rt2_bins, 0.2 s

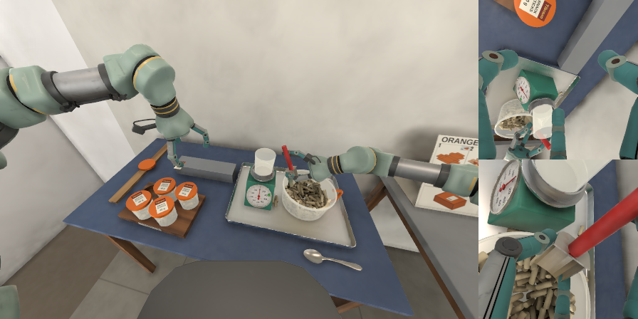R 556 -200 924, 40 68 -62, 87 -48 3, 89, tips 0 -11 147, 68 41 144, -54 42 145. L 520 163 1070, 26 -5 -96, 67 73 15, 96, tips 0 56 147, 49 -28 147, -48 -28 147. Base. Head 0 40. Camera 111 0 1371, 76 0 -65, 0 -100 0

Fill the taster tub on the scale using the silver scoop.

0 124 122 112 135 123 128 122 128 128 128 128 128 128 128 128 128 128 131 129 128 128 128 82 128 128 128 128 128 128 128 128 128 128 128 128 128 128
